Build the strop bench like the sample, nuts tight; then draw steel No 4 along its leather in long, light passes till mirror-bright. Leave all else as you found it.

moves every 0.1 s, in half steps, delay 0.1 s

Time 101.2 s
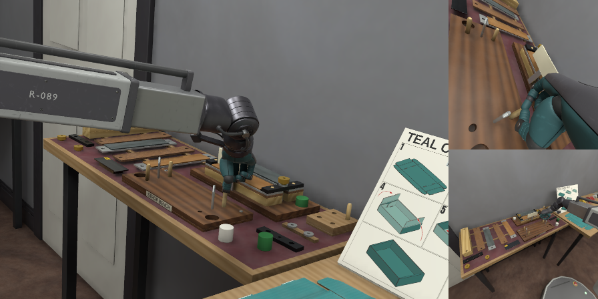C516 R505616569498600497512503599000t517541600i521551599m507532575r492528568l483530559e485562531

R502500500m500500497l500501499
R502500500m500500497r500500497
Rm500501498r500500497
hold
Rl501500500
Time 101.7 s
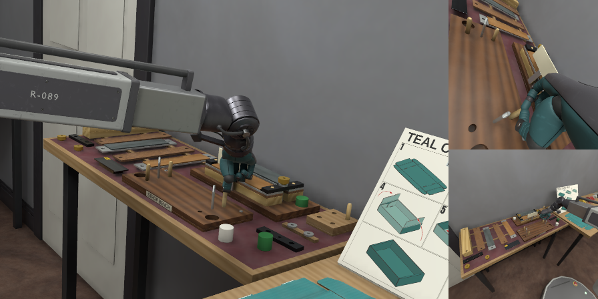C516 R506616569498600497512503599000t517542601i521551601m507533570r492528565l483531557e485561531

Rr500501498
R500500498
R500492498
R504480499500502500500t502509496
R511464499500506500500
R526458494500518500500t502508496i501494496m500500501r499500500l500500502
R548464492500534498500t502501500i500501499m500500506r499500503l500501504
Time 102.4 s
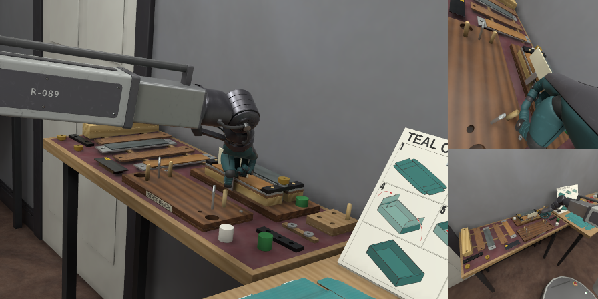C516 R507610569498600497515504599000t517542602i521551601m507533570r492529564l483531556e486556531

R571476489500548498500t500492502i498510502m500501511r499500506l500501511
R586490487502558499500t500489502i498514503m500501511r500502511l499501512
R595500485502564499500t500489502m499503510
R595508485500566498500r500502505
R594512487500568498500t500498500m500501503r499501502l500501502
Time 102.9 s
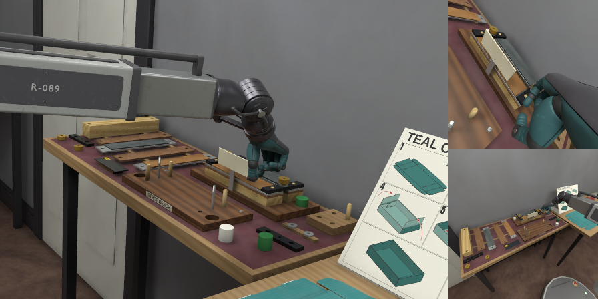C516 R527606565497600499560503580004t517531605i518564604m506535584r492531576l482532568e493554532

R596512487499568496500m500501502l500501502
R596512487499566496500t500500499r500500501
R596514487499566496500l501500501
R592514486499566498500
R590512486499564498500
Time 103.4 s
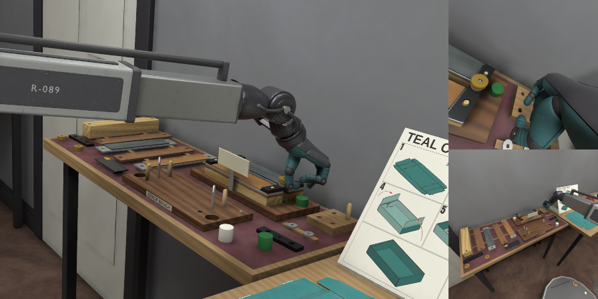C516 R552610562498600500595502530006t518530604i518566605m506536587r491531578l482532570e507557541

R583512488499558496500
R570510491499550498500
R554508491499540498500
R541506494499528498500
R526504496498518500500
